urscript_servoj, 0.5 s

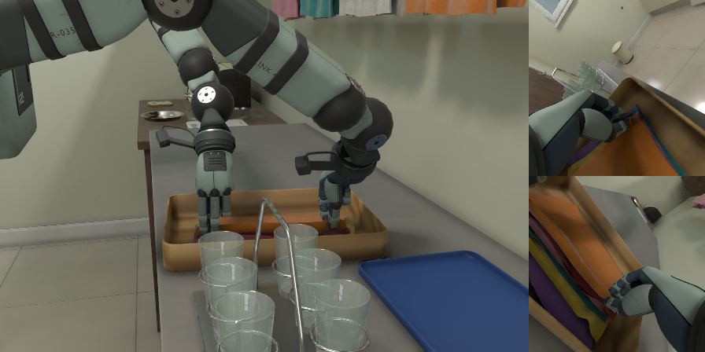R joints 111 21 13 66 -25 -46 -78, 583 -187 38, 0 -1 -100, 14 99 -1, 0, tips 14 34 104, 19 51 104, 6 42 105, -8 36 47. L joints 115 -9 45 92 1 -16 -73, 392 -160 40, -1 -1 -100, 15 99 -1, 0, tips 14 -36 102, 20 -46 105, 5 -44 103, -8 -36 47. Torso joints 674. Base. Camera 276 -868 342, 26 92 -29, 96 -28 0
servoj([1.9410, 0.3620, 0.2201, 1.1577, -0.4378, -0.7961, -1.3683]) # right
rq_move(255) # right
set_thumb([0.014, 0.034, 0.104]) # right
set_index([0.019, 0.051, 0.104]) # right
set_middle([0.006, 0.042, 0.105]) # right
set_ring([-0.008, 0.036, 0.047]) # right
servoj([2.0133, -0.1601, 0.7860, 1.6054, 0.0092, -0.2878, -1.2705]) # left
rq_move(255) # left
set_thumb([0.014, -0.036, 0.102]) # left
set_index([0.020, -0.046, 0.105]) # left
set_middle([0.005, -0.044, 0.103]) # left
set_ring([-0.008, -0.036, 0.047]) # left
set_torso([0.674])
set_base([0.000, 0.000, 0.0000])

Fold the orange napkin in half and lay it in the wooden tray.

servoj([1.9350, 0.3745, 0.2164, 1.1428, -0.4457, -0.8190, -1.3739]) # right
rq_move(160) # right
set_thumb([0.013, 0.018, 0.105]) # right
set_index([0.020, 0.060, 0.105]) # right
set_middle([0.006, 0.061, 0.106]) # right
set_ring([-0.008, 0.034, 0.056]) # right
servoj([2.0064, -0.1757, 0.7922, 1.5841, 0.0122, -0.2954, -1.2609]) # left
rq_move(160) # left
set_thumb([0.012, -0.018, 0.104]) # left
set_index([0.020, -0.060, 0.105]) # left
set_middle([0.005, -0.060, 0.105]) # left
set_ring([-0.008, -0.034, 0.055]) # left
set_base([0.000, 0.000, -0.0001])
